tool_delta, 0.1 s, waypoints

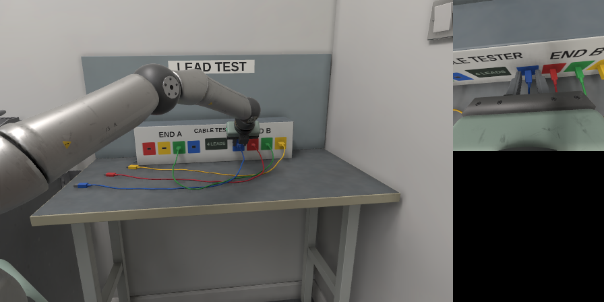R 44 255 1039, -8 64 76, 99 1 11, 29. Camera 334, 0 27 96, 100 2 0

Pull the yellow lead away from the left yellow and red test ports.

R508483464
